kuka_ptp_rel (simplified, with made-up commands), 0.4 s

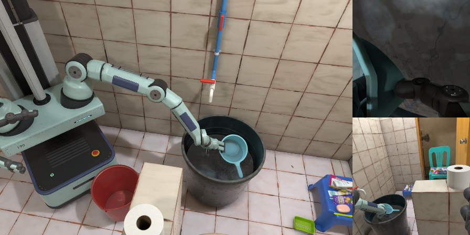R joints -11 0 -15 120 60 61 -33, 559 -104 991, 50 85 -19, 82 -53 -21, 152, tips 0 -92 177, 15 90 178, -15 90 178. L joints 45 82 2 46 109 -43 -107, 566 784 248, 0 57 -82, -73 -56 -39, 0, tips 0 -12 159, 15 -33 179, -15 -31 179. Torso joints 202. Camera 1227 -21 1644, -54 40 -74, 58 82 1

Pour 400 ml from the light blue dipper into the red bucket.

L: PTP_REL {A1 0.09, A2 -0.10, A3 0.13, A4 -0.08, A5 0.11, A6 -0.06, A7 -0.27}
